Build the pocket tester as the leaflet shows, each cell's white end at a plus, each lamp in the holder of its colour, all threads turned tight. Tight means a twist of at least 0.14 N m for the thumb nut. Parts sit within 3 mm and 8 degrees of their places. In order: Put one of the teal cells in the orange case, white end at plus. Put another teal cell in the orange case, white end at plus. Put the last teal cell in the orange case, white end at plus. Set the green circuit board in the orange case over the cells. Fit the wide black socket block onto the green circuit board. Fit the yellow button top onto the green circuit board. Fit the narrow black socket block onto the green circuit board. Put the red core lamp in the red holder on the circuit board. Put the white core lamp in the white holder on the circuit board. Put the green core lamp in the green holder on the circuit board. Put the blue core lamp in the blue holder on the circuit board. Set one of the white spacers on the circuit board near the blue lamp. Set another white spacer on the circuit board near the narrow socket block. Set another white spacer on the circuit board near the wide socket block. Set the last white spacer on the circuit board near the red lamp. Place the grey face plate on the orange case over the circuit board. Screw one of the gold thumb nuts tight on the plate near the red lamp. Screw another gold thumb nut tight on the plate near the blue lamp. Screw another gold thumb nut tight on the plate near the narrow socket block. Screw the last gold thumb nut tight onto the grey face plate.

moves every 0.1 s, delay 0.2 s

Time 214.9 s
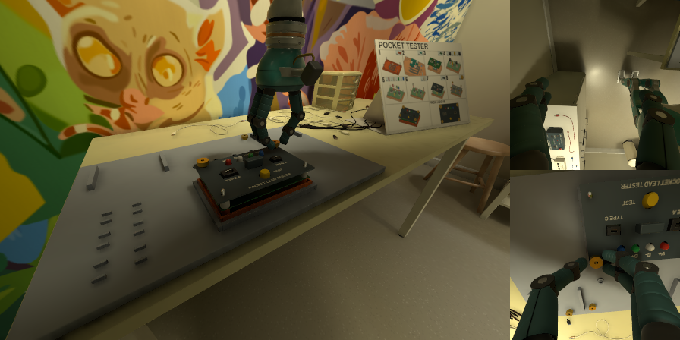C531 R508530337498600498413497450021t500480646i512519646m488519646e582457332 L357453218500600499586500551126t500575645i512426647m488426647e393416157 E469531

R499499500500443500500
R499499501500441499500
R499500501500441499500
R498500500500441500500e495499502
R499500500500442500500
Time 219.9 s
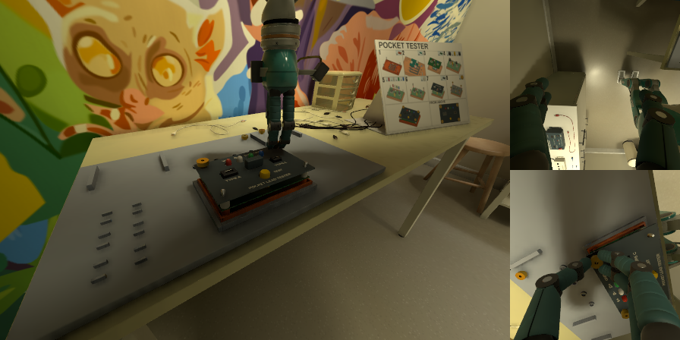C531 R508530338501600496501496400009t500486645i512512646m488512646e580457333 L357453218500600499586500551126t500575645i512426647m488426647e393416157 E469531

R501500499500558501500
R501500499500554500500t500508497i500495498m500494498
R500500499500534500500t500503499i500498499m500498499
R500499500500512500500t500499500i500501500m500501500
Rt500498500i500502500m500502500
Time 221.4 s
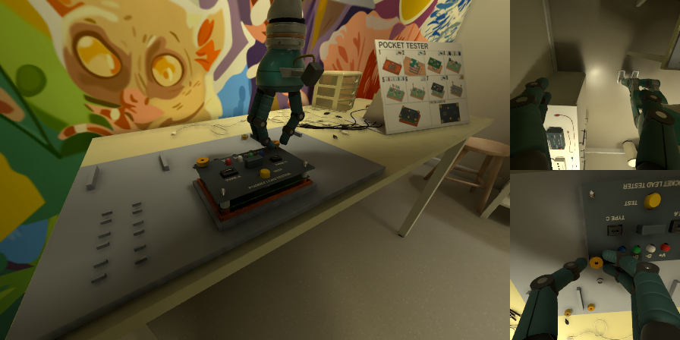C531 R508530337498600498421497439022t500480646i512519646m488519647e582457332 L357453218500600499586500551126t500575645i512426647m488426647e393416157 E469531

R499500500500442499500
R499499501500441499500
R499500500500441499500
R499500500500442500500
R499500500500442500500e497498501
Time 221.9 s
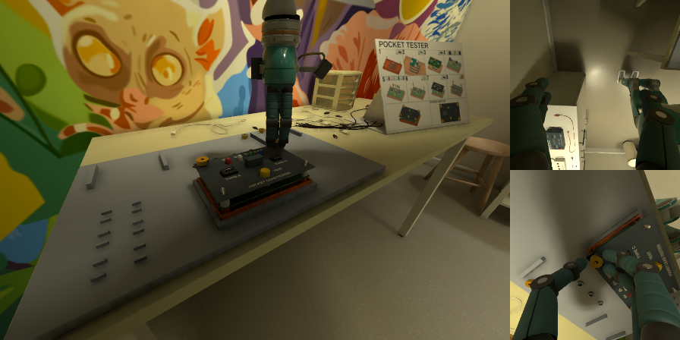C532 R511533333502600497518496402022t500480646i512519646m488519647e583461328 L360456214500600499586500551126t500575645i512426647m488426647e396420153 E469531

R499500499500441500500
R498500499500441499500
R499501498500441499500
R500500499500441500500
R501500499500442500500e500496500
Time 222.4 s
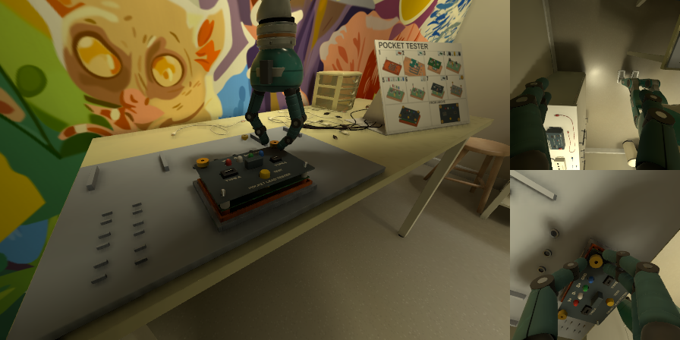C531 R507530337504600499593495464022t500480646i512519646m488519647e578458333 L357453218500600499586500551126t500575645i512426647m488426647e393416157 E469531

R500500499500442500500
R500499499500441500500
R501499499500441500500
R501500499500442499500e502496499
R501500499500442499500
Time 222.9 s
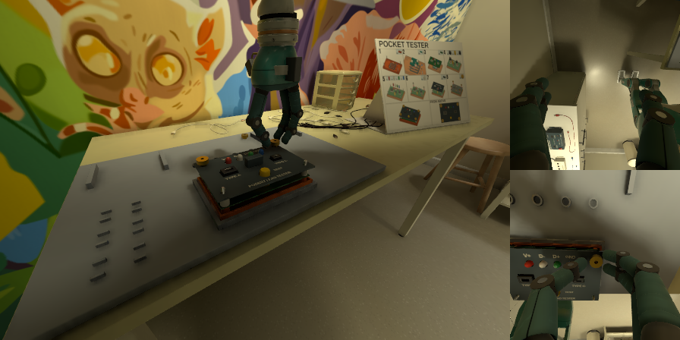C532 R511533332503600503565496576022t500480646i512519646m488519647e583461328 L360456214500600499586500551126t500575645i512426647m488426647e396420153 E469531

R501500500500441500500
R501501500500441500500
R501501500500442500500
R502501501500442499500t500505500i500496500m500496500e504496498
R501501501500441499500m500495500
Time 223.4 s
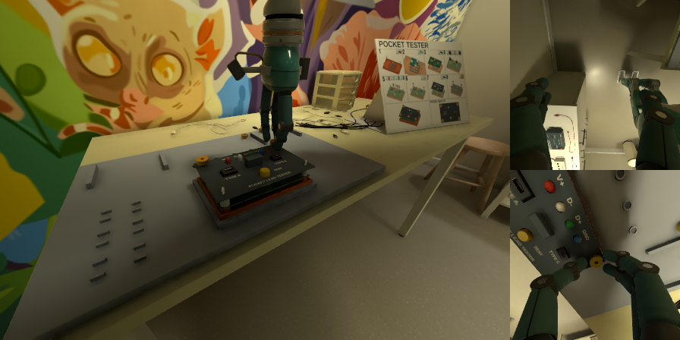C531 R511531335499600503460497592022t500480646i512519646m488519647e584458331 L360454215500600499585500552126t500575645i512426647m488426647e397418154 E469531

R501500501500445500500t500505500i500496500m500495500
R501501500500466500500t500505500i500496500m500495500
R500500500500488500500t500500499i500496500m500499500
Rt500503498i500498499m500498499
Rt500507497i500496498m500495498
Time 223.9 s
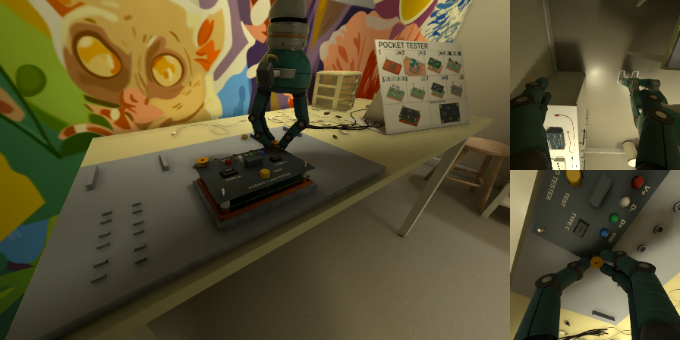C531 R508530337497600502408497540012t500485646i512515647m488514647e582455331 L357453218501600499586500551126t500575645i512426647m488426647e393416157 E469531

R500500500500505500500t500508497
R499500500500525500500m500495498
R499499499500547500500i500496499m500494498e498499501
R499499499500557500500
R498500500500558501500t500508497i500495498m500494498
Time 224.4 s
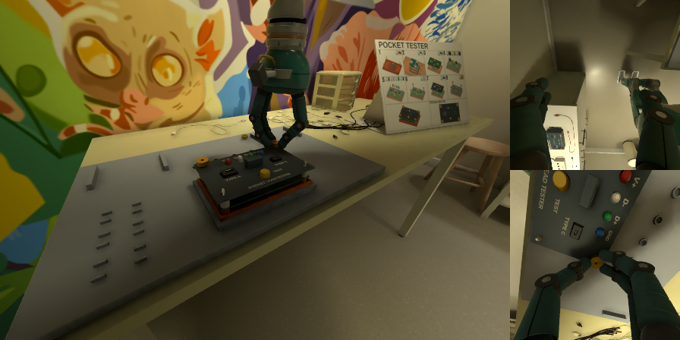C531 R508530337498600502429497571010t500486645i512514646m488514646e582455332 L357452218500600499586500551126t500575645i512426647m488426647e393416157 E469531

R498500500500559501500t500509497i500494498m500493498
R499499500500559500500t500510496m500493497e496500502
R499499500500559500500i500494498m500492497
R499500501500559500500
R499500501500559500500i500493497
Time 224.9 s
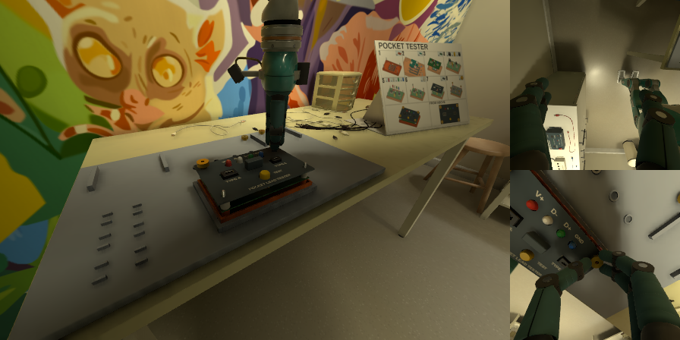C531 R508531336502600503522497598010t500487645i512513646m488513646e580457332 L357453218500600499586500551126t500575645i512426647m488426647e393416156 E469531

R500499501500559500500e496499502
R500500501501559501500
R500499501501558500500
R501499501500558500500
R501500501500559501500
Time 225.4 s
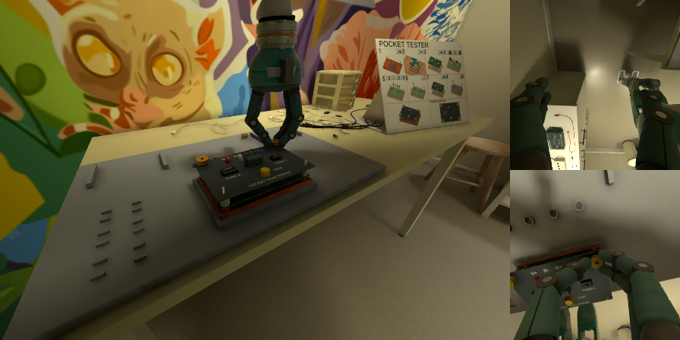C532 R511534333504600501599495511009t500486645i512513646m488513646e581461329 L360456214500600499586500551126t500575645i512426647m488426647e396420153 E469531

R501500501500559501500e501498499
R501499501500559500500
R501499501500559500500
R502500500500559500500
R502500500500558501500
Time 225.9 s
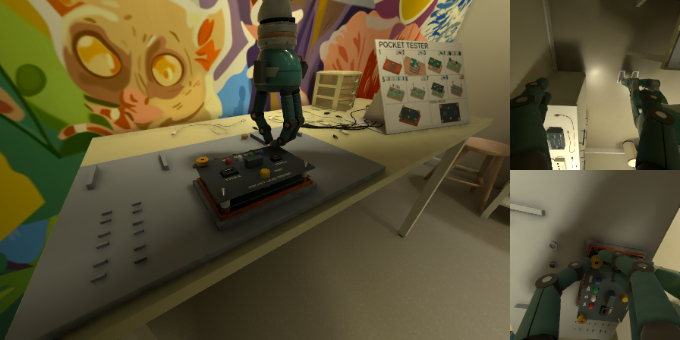C531 R507530338503600497563496422009t500486645i512513646m488513646e578457333 L357452218500600499586500551126t500575645i512426647m488426647e393416157 E469531

R502499500500558501500e504496498
R501499499500559500500
R501499499500559500500
R501499499500559501500
R501500499500554501500t500507497i500496499m500494498
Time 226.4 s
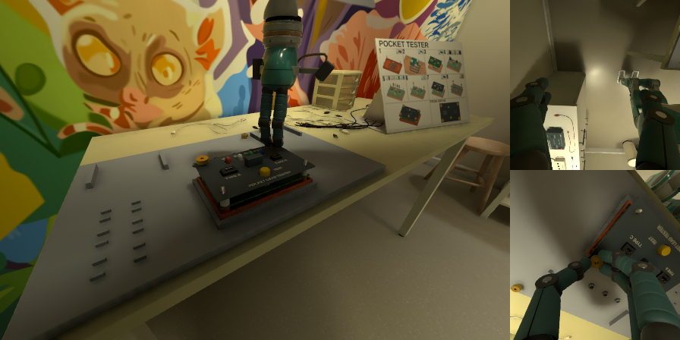C532 R512534333499600497447497415009t500486645i512513646m488513646e585461327 L360456214500600499586500551126t500575645i512426647m488426647e396420153 E469531

R500499499500534500500t500503499i500499499m500498499
Rt500499500i500501500m500501500
Rt500498500i500502500m500502500
R500499500t500497500i500503500m500503500
Rt500497500i500504500m500503500
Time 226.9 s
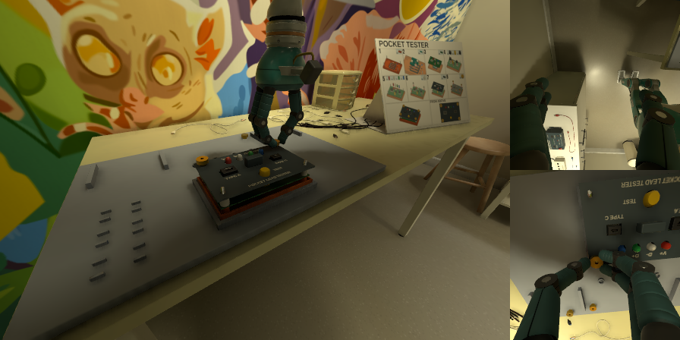C532 R512534333498600499412497453013t500484645i512514646m488514646e586461327 L360456214500600499586500551126t500575645i512426647m488426647e396420153 E469531

Ri500503500m500503500
Rt500498500
R500500500500496500500i500501500m500502500
R500499500500476500500t500499500i500501501e499496500
R500499501500453500500t500499500
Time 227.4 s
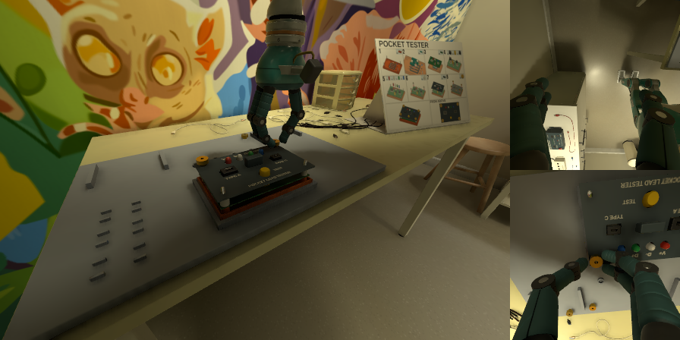C531 R511531335498600498413497451019t500481645i512518646m488518646e585459330 L360454215500600499585500552126t500575645i512426647m488426647e397418154 E469531

R499499501500443500500
R499500500500442499500i500501500
R498499500500441499500
R498500500500441500500e495500502
R499500500500442500500
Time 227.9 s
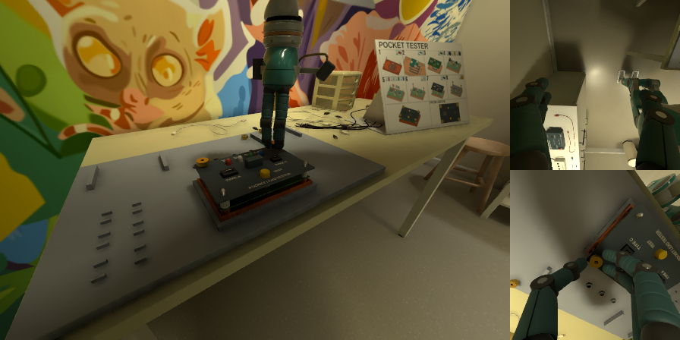C531 R508529338500600497485497401022t500480645i512519647m488519646e581457332 L357453218501600499586500551126t500575645i512426647m488426647e393416157 E469531

R499500500500442499500
R499500499500441499500e495498502
R499500499500441500500
R499500499500441500500
R500500499500441500500
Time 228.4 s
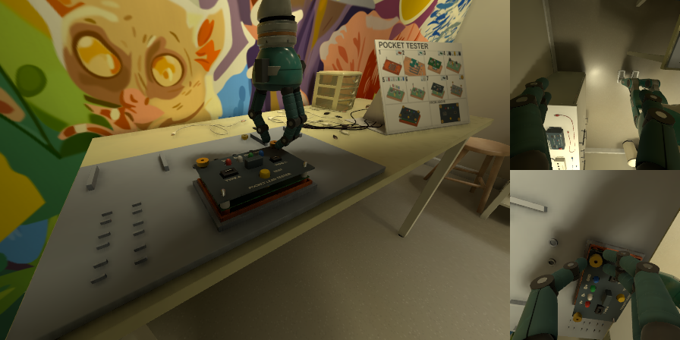C531 R507529337504600498588496453022t500480645i512519647m488519646e578457333 L357453218500600499586500551126t500575645i512426647m488426647e393416157 E469531

R500500499500442500500
R501500499500442500500e502496499
R501500498500441499500
R500500499500441499500
R500500499500442500500
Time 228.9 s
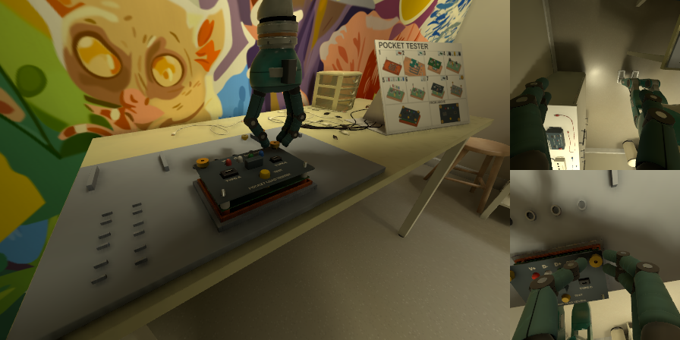C531 R508529337504600502587496550022t500480645i512519647m488519646e578457333 L357453218500600499586500551126t500575645i512426647m488426647e393416157 E469531

R501499500500442500500
R502500500500441500500e504495498
R502501500500441500500
R501500500500441500500
R501500500500441499500t500504500i500496500m500496500
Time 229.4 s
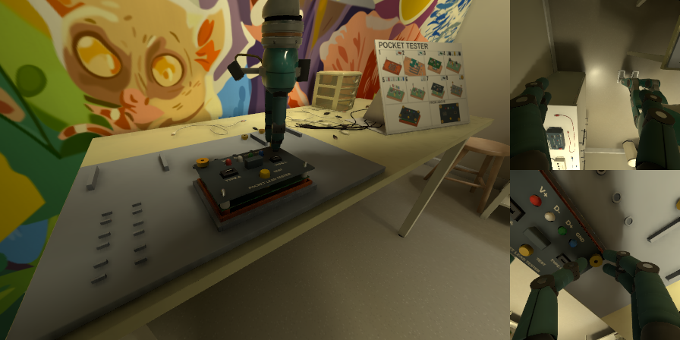C531 R508530337500600504482496598022t500480645i512519647m488519646e581456332 L357453218501600499586500551126t500575645i512426647m488426647e393416157 E469531

R501501501500442499500t500505500i500495500m500495500
R501501501500446500500t500505500i500495500e503496498
R500500501500466500500t500505500i500495500m500495500
R500500500t500501500i500495500m500501500
Rt500503499i500498499m500499499
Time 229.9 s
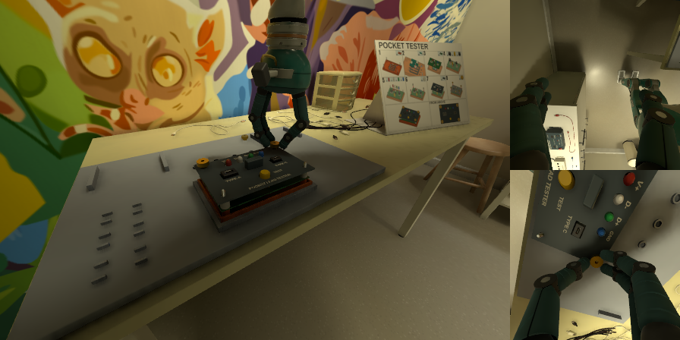C531 R508530337497600502409497542013t500485646i512515647m488514647e582455331 L357453218500600499586500551126t500575645i512426647m488426647e393416156 E469531

R500500500500500500500t500507497i500496498m500495498
Rt500509496i500494497m500492497
R500500500500504500500t500507497i500495498m500494498
R499500500500524500500i500495498
R499500499500545500500
R499500499500554501500
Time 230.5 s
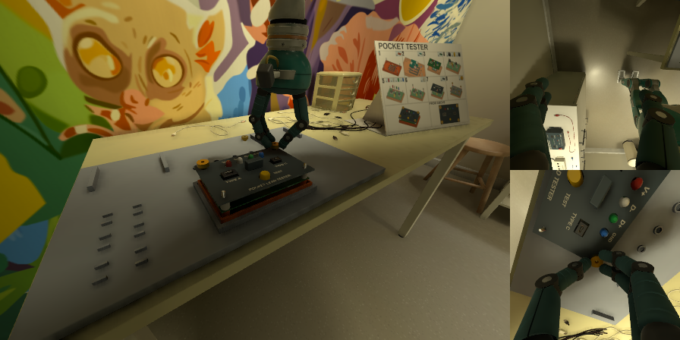C531 R508530337497600502410497543010t500486645i512513646m488513646e582455331 L357453218500600499586500551126t500575645i512426647m488426647e393416156 E469531

R499501500500555501500e495501502
R499501500500556500500t500509497i500494498m500493498
R499500500500556500500t500510496
R499500501500556501500i500493498m500492498
R499501501500556501500m500492497e494501502
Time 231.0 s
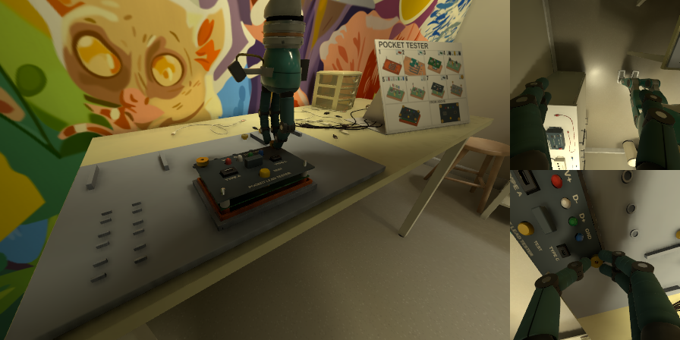C531 R509534335501600504494497600009t500486645i512513646m488513646e581461331 L358458216501600499586500551126t500575645i512426647m488426647e395421155 E469531

R499501501500556500500t500510496
R499501501500556500500
R500501501500556500500
R500501501500556500500t500507498i500497499m500495499
R500501501500556501500t500504498i500499499m500497499e498499500
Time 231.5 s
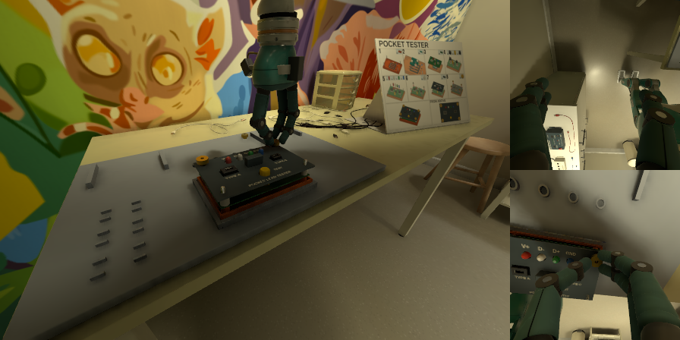C531 R510531335504600502584496554008t500487645i512512646m488512646e581459332 L360454215500600499585500552126t500575645i512426647m488426647e397418154 E469531

R501501501500556501500
R501501501500556500500
R501501501500556500500
R501500501500556500500t500506498i500498500
R502500501500556501500t500507498i500497500m500496499e504498498
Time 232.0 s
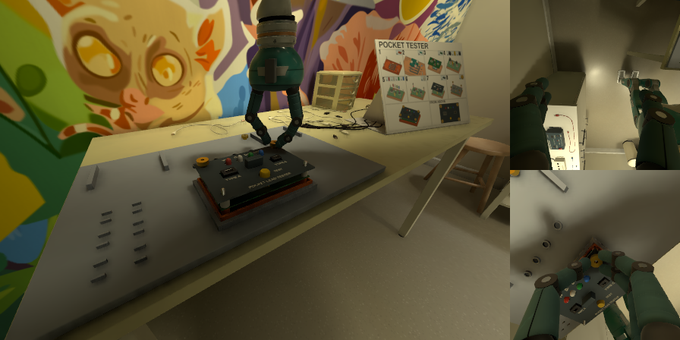C531 R507529337504600499592496461010t500486645i512512646m488513646e578458334 L357452218500600499586500551126t500575645i512426647m488426647e393416157 E469531

R502501500500556501500
R501501500500552500500t500505498i500498499m500497499
R501500500500532500500t500502499i500500499m500499499
R500500500500511500500t500499500i500501500m500501500
R500500500500502500500t500498500i500503500m500502500
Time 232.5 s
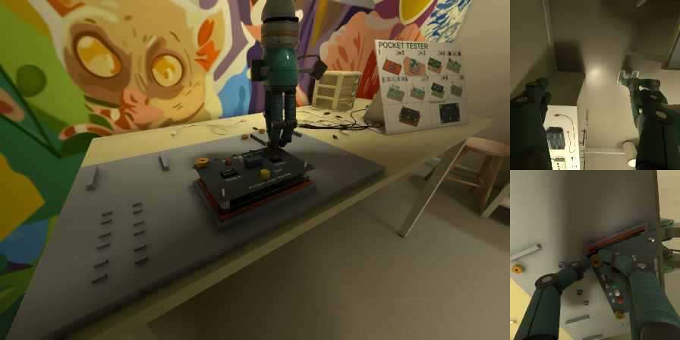C531 R508530338501600497512496401010t500486645i512512646m488513646e580458333 L357453218500600499586500551126t500575645i512426647m488426647e393416157 E469531

Rt500496500i500504500m500503500
Rt500496500i500505500m500503500
Rm500503500
R500500500
R500500500500496500500t500499500i500502501m500502500
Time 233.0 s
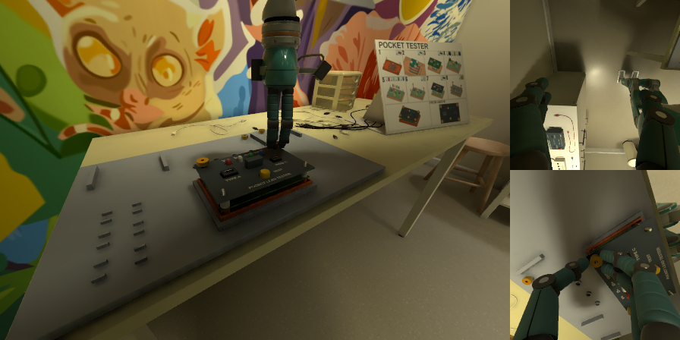C531 R508529338501600496502496400017t500482645i512516646m488516646e580458333 L357453218500600499586500551126t500575645i512426647m488426647e393416157 E469531

R499499500500478500500
R499499500500459500500e497497501
R499499500500450499500
R499500499500448499500
R499501499500448500500
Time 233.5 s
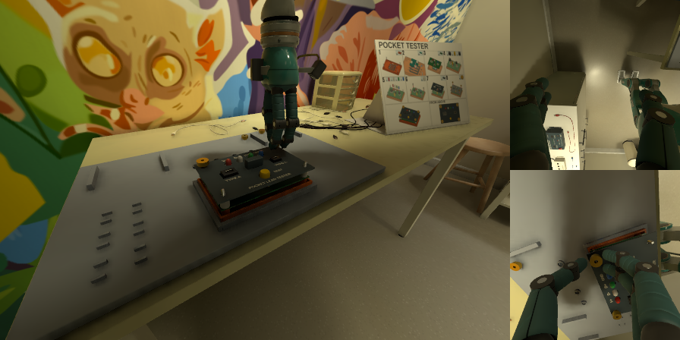C531 R508529338502600497543496410022t500480645i512519647m488519647e579457333 L357452218500600499586500551126t500575645i512426647m488426647e393416156 E469531

R499500499500448500500
R499500498500448500500
R500501499500449500500e500497500
R500501499500449499500
R500500499500448499500
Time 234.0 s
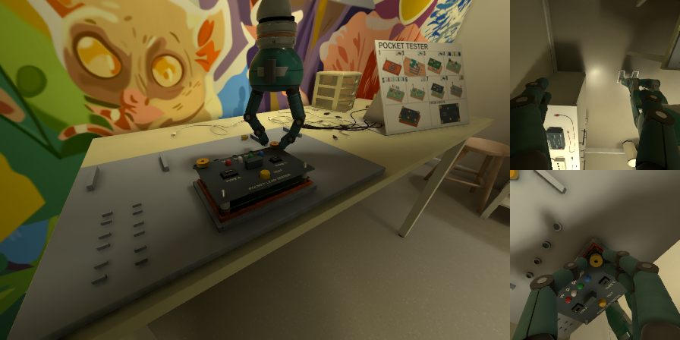C531 R507530337504600499599496487022t500480645i512519647m488519647e578458333 L357453218500600499586500551126t500575645i512426647m488426647e393416156 E469531

R500501499500448500500
R501501499500452500500
R501501500500470500500
hold
hold
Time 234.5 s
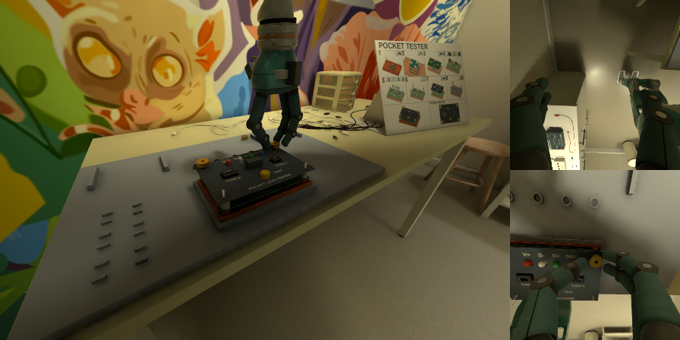C531 R507530337503600502574496567022t500480645i512519647m488519647e579458333 L357453218500600499586500551126t500575645i512426647m488426647e393416156 E469531

R500500500500500500500
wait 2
R500501499499501500500
R500502499t500504500i500495500m500496500
Rm500495500
Rt500505500i500495500m500495500
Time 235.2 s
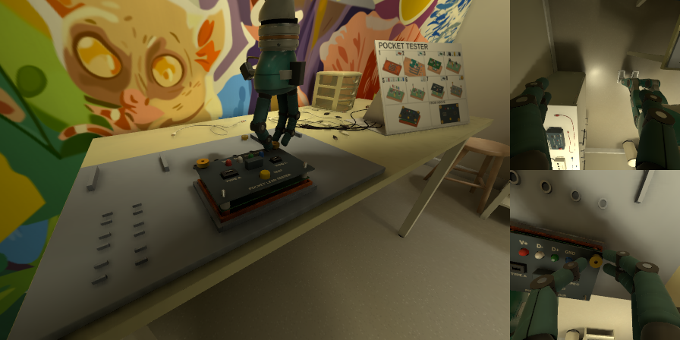C531 R508530337503600502568496573022t500480645i512519647m488519647e579458333 L357453218500600499586500551126t500575645i512426647m488426647e393416156 E469531

Rt500505500i500494500m500495500
Rt500499500i500499500m500495500
Rt500501500i500498499m500499500
Rt500509496i500492496m500494497
Rt500518492i500486494m500488495
R499501499500504500500m500488495
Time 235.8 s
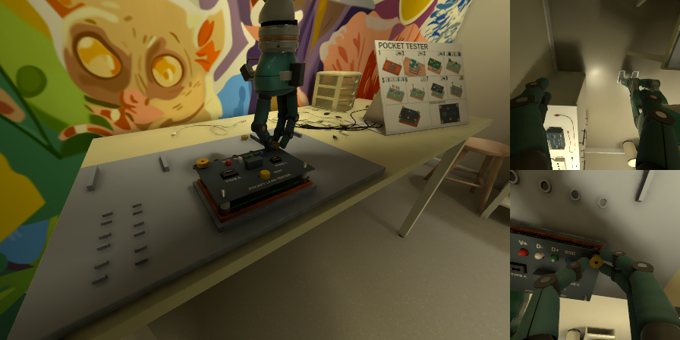C531 R508531337503600502568497573013t500484646i512514647m488513647e579458333 L357453218500600499586500551126t500575645i512426647m488426647e393416156 E469531

R499500500500524500500e498498501
R499500501500544500500i500486495m500490496
R500500501500553500500t500515493i500485494m500489495
R500500501500555500500t500516493i500487495
R500500501500556500500m500488495e497499501
